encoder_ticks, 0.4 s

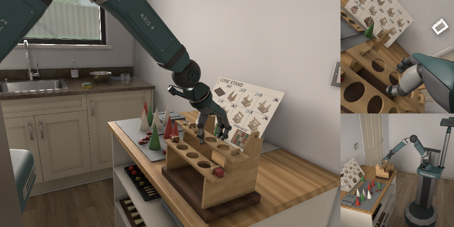R joints 80 30 104 9 -1, 179 -582 174, -1 0 -100, 18 -98 0, 51, tips 15 14 124, 21 80 125, 4 80 125. Torso joints 722. Base. Camera -439 -244 473, 90 -30 -31, -30 -95 4
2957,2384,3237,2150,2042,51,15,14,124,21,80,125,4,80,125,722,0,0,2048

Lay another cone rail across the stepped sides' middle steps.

2957,2384,3236,2151,2042,64,15,7,124,21,87,126,4,87,125,722,0,0,2048
